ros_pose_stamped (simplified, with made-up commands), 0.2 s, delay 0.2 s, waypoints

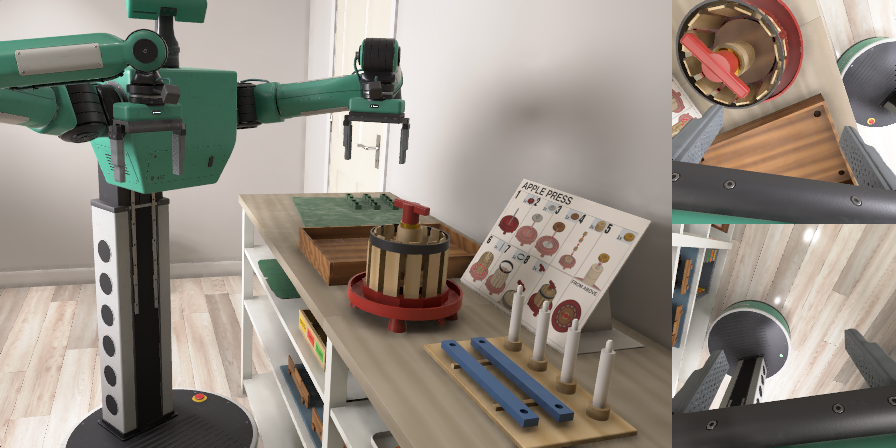R 462 -329 321, 0 0 -100, 0 -100 0, 110. L 639 112 334, 2 0 -100, -93 -37 -2, 110. Base. Camera 1413 -971 530, -61 75 -26, 77 64 5
right_pose: {position: {x: 0.4623, y: -0.3286, z: 0.3213}, orientation: {x: -1.000, y: 0.000, z: 0.001, w: 0.001}}
right_gripper: {position: 0.1100}
left_pose: {position: {x: 0.6391, y: 0.1123, z: 0.3345}, orientation: {x: -0.828, y: 0.561, z: -0.008, w: 0.006}}
left_gripper: {position: 0.1095}
base: {forward: 0.0000, left: 0.0000, turn_left: 0.000}

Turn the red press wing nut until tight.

right_pose: {position: {x: 0.4628, y: -0.3290, z: 0.3209}, orientation: {x: -1.000, y: 0.000, z: 0.000, w: 0.000}}
left_pose: {position: {x: 0.6014, y: 0.1045, z: 0.3445}, orientation: {x: -0.828, y: 0.561, z: -0.006, w: 0.003}}
base: {forward: -0.0008, left: -0.0005, turn_left: 0.000}
